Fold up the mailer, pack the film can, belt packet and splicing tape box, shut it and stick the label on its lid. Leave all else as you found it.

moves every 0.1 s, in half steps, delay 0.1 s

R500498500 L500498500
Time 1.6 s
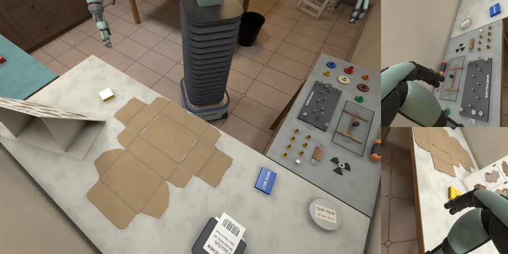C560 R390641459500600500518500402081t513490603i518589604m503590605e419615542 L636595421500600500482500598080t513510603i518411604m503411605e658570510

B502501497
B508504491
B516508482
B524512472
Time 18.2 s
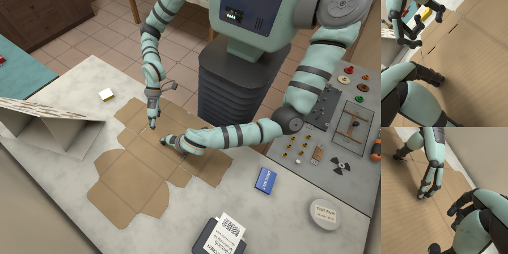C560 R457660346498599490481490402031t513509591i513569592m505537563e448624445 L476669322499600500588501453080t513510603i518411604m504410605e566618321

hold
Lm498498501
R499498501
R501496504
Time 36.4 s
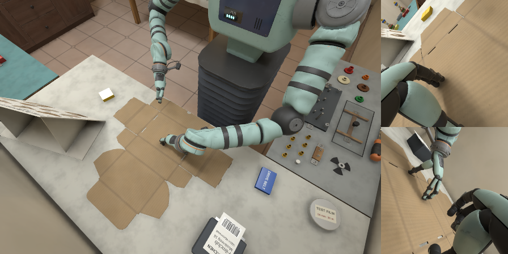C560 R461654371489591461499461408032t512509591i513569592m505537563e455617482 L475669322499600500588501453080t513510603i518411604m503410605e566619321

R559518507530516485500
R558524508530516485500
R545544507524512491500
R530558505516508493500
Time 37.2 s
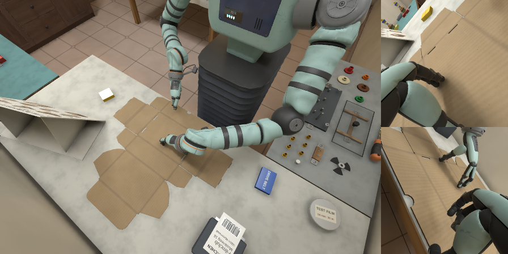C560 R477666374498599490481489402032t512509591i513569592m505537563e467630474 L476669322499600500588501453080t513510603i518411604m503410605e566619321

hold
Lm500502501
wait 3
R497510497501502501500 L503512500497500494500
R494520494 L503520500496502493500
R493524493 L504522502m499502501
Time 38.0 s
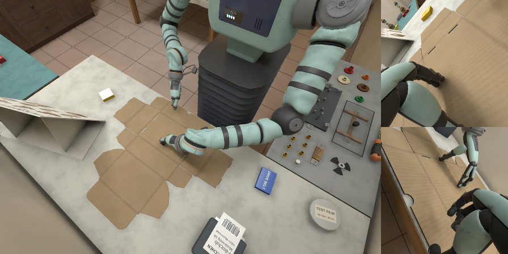C560 R477667374498599490481490402032t512509591i513569592m505537563e467630473 L475669322499600500588501453080t513510603i518411604m504410605e566618321

R493524493
R492516491
R495504491
R497500494 Lm501503503
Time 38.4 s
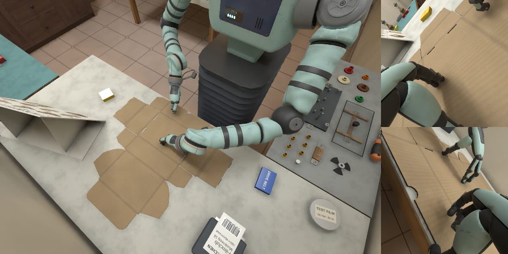C560 R476672372497599490480490402032t512509591i513569592m505537563e467631472 L476670322498600500588501452080t513511603i518411604m503410604e566619321

hold
R497502500
R496504498 Lm501503503
R496504496 L503520500
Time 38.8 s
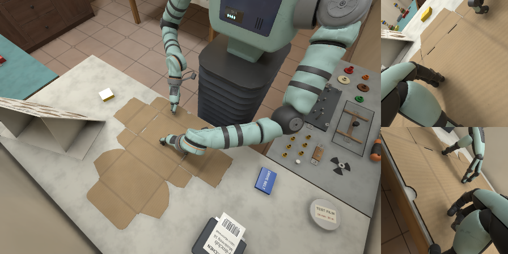C560 R475672372497599490481490402032t512509591i513569592m505537563e467631471 L476670322498600500588502452080t513511603i518411604m503410604e566619321

R494504494 Lm501503503
R493504493 Lm501503504
R493504493 Lt501499500
Rt500501500 Lm502503503
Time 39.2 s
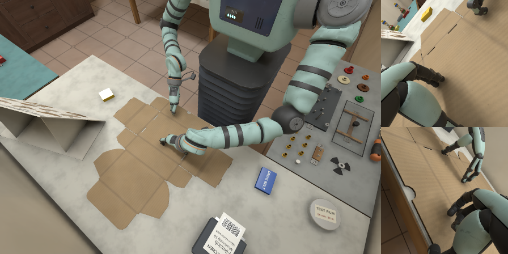C560 R475672371497599490480490402032t513508591i513569592m505537563e466631470 L476669322498600500588502453080t512511603i518411604m503410605e566619321

hold
L500522500497500489500
Lm502504502
hold
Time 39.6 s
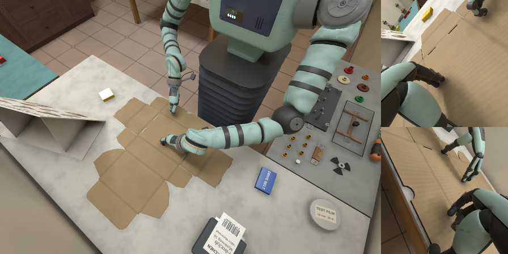C560 R475672371497600490480490402032t513509591i513569592m505537563e466631470 L476669322497600500588502453080t513510603i518411604m503410606e566619321

hold
hold
Lt499500500
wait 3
R496502496
R496498496t499501501
R496492496 Lm502503502
R496488496
R494486494
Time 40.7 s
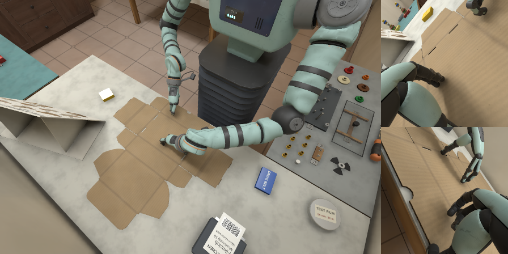C560 R474671371497599490480490402032t514508592i513569592m505537563e466631470 L475669322498600500588502453080t512510603i518411604m504410605e566619321

R494482494t498502499
R493476493e486496491 Lm501503501
R492470489t498503498e483496485
R489470486t497504498
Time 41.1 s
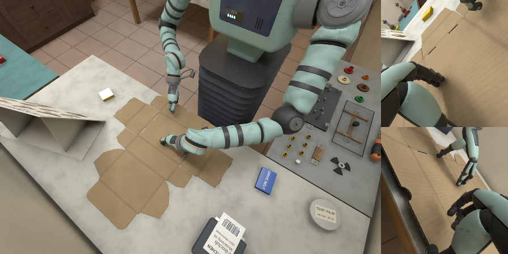C560 R474668370497599490480490402033t514507593i513569592m505537563e465631469 L475669322498600500588502453080t512510603i518411604m504410605e566619321

R492478489t497504497
Rt497505497 Lt501500500
Lm501503503
hold
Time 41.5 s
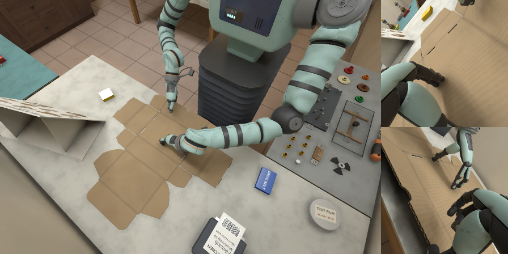C560 R473664369497599490480490403033t513508592i513569592m505537563e463630468 L475669322498600500588502453080t512510603i518411604m503410604e566619321

hold
Lm502504503
R490488487
R484470477
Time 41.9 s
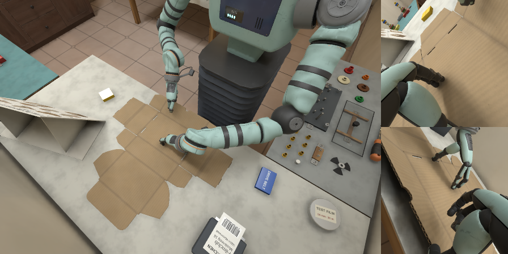C560 R473664369497599490480490402032t513509591i513569592m505537563e463630468 L475669322498600500588502453080t513510603i518411604m503410605e566619321

R474462464t498504497
R464466451
R456478440t498504498 Lm503504503
R452496432
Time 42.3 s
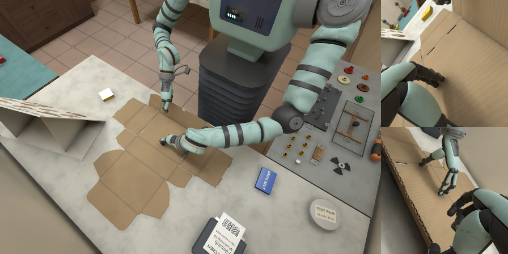C560 R468656362497599490480490402032t513509591i513569592m505537563e458630461 L476669322498600499588501453080t513510603i518411604m502409605e566619321

R451518431 Lm505505503
R452520438
R461520451t499499499 Lt499500500
R472520465
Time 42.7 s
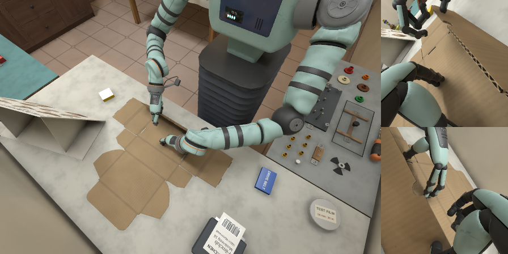C560 R458659349498600491480491402028t512512590i513569592m505537563e453629449 L475669321498600500588502453080t514510603i518411604m504410605e566619321

R483514480t499498500 Lm502505502
Rt499498500
R494504497
Lm503506502
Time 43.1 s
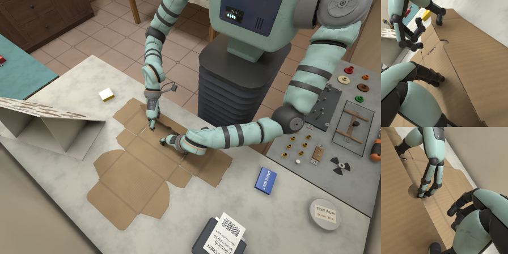C560 R456661345497599490480490402031t513510591i513569592m505537563e452628445 L475669322498600500589502454080t513510603i518411604m503409605e566619321

Rt498499499
hold
R503498509
R515484527t498499500
R527476543 L504518502497502491500m502506503
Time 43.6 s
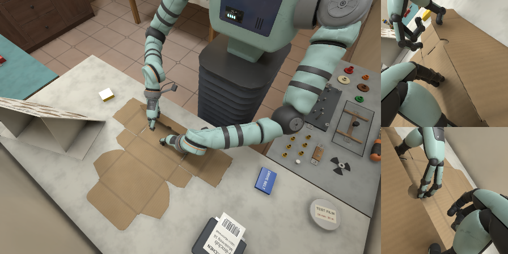C560 R456661346497600490480490402031t512509591i513569592m505537563e453628445 L475669322498600500588502453080t513511603i518411604m504410605e566619321

R534480547 L506512503499502493500m502506503
R536492549 L506510503500502494500t500499500
R537504550t501500500 L504510502
R524508546494496503500 Lm502506502
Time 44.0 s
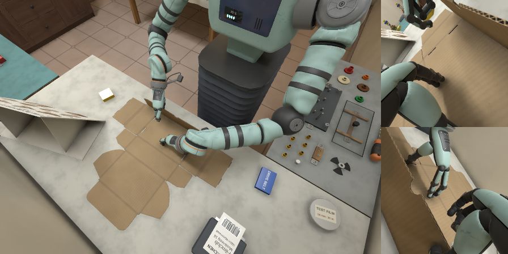C560 R463657355497599490480490403032t511508591i513569592m505537563e455629454 L475669321497600501588503453080t513511603i518411604m504410606e567619321

R499506540483490508500 Lt501499500
R481502535474486511500t501501500 Lt501498500
R475502535471484514500 Lt501497500
R475502535471484514500 Lt500497500m501506501
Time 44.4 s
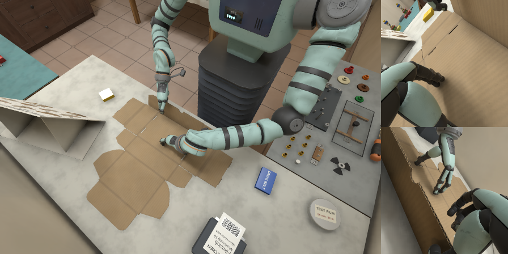C560 R463659364493597478487478403032t512508591i513569592m505537563e457626468 L475669321497600501588503453080t513510603i518411604m504410606e567619321

R477502533471484514500 Lt499500501m501506501
R482502525477488511500 Lt499502501
R494500511
R500498503497498500500 Lt500502499
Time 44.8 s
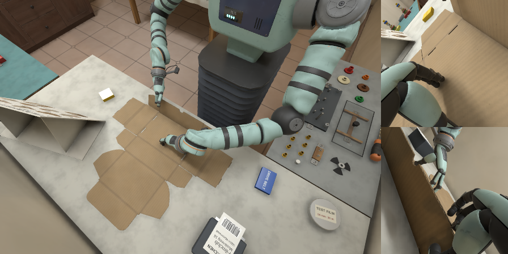C560 R458659370487590458501458409031t513509591i513569592m505537563e457619481 L475669322497600501588503453080t513509604i518411604m503411606e567619321

Lm502505501
Lt500502499
R496504501501500499500
R481514507506500497500 Lt499501500
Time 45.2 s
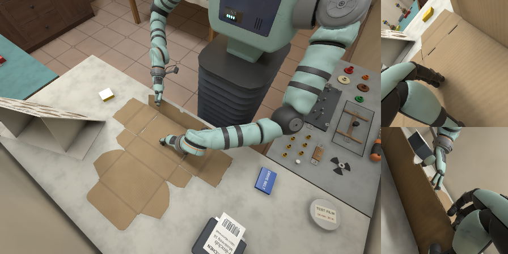C560 R458660370488590457502457410031t513509591i513569592m505537563e457618482 L475669322498600501588503453080t513510603i518411604m504410605e567619321

R471522511507498496500
R467524512507498496500
R465516501507494496500
R464502477507488496500
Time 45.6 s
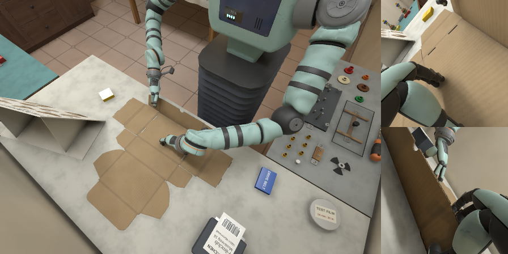C560 R453663373490592461502461408032t513509591i513569592m506538558e451614481 L475669322498600501588502453080t513511603i518411604m504410605e566619321

R467494460509480495500m499498505
R477492453511472495500m499498506
R490492452511470495500m499498507
R504490452509468495500
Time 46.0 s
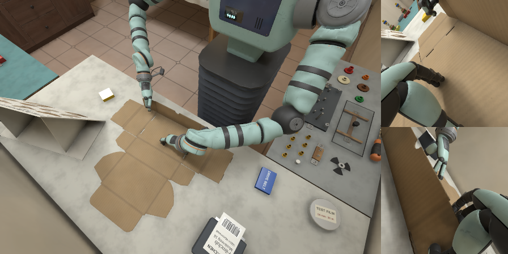C560 R447662366498594466515467407031t513509591i513569592m505536558e434601468 L475669322498600501588502453080t513511603i518411604m505411605e567619321

R518486455506468497500m500501502 Lm499504502
R531484460506468497500m501501499 Lt500499500
R539486465506466497500
R544490471506466497500 Lm499503502
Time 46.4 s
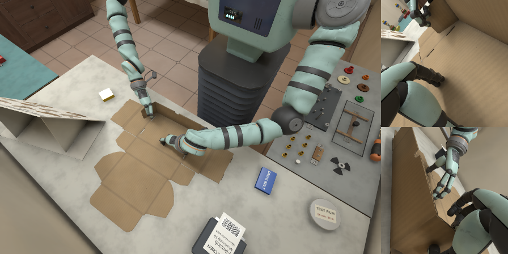C560 R450661357508596472535471411032t513508591i513569592m505536564e422582445 L475669322498600501588503453080t512512603i518411604m505412605e567619321

R551494481506468497500 Lt500499500m499503502
R561498491504466499500 Lm498503502
R565506501503466500500
R562512513503466500500t503502499 Lm498502502
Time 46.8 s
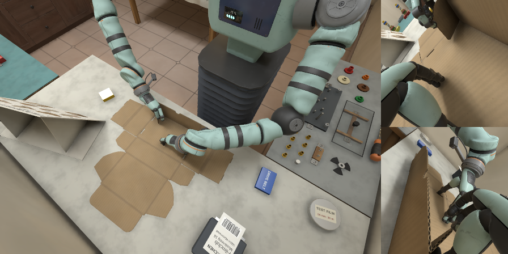C560 R461660353516596477556472422032t511508591i513569592m506536563e422569423 L475669322497600501588503452080t512511603i518411604m505412605e567619321

R551514518501470499500
R536512518501478499500 L503510500
R510502507500486500500t501500500 Lm498502501
R476486490t501499500
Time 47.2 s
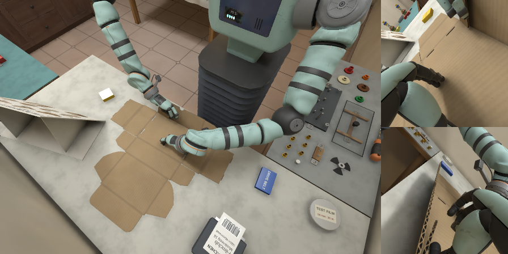C560 R471663355520596482571473435030t513510591i513569592m506536563e424568414 L476669322497600501588503452080t512510603i518411604m504411606e567619321

R452480485 Lm498502501
R442482492t500499500
R442490506t499499500e497488508
R444496520e490502527 Lm498501501
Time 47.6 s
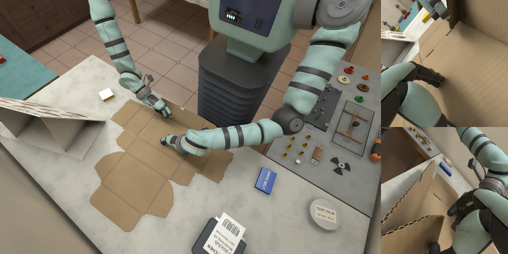C560 R463660354521596482573473438030t514510591i513569592m506536563e425563411 L476669322497600501588503452080t512510603i518411604m504411606e567619321

R440500507e491512525
R433500473e502520496 Lm497501501
R433498450503504500500e510518473
R438498446504510504500e510520473
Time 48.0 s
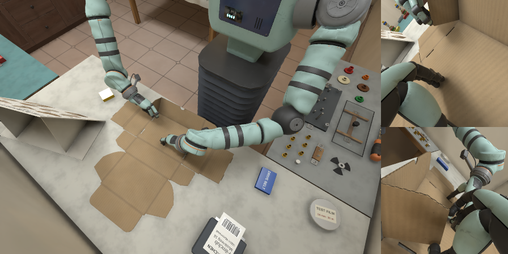C560 R449660354521596482573473438031t513509591i513569592m506536563e424564414 L476669322497600501588503452080t512510603i518411604m503411605e567619321

R442498451507518507500e509514478
R444498456508524509500e509506480 Lm498500501
R446498461510528510500e507506485
R447498462510532510500 Lt501500500
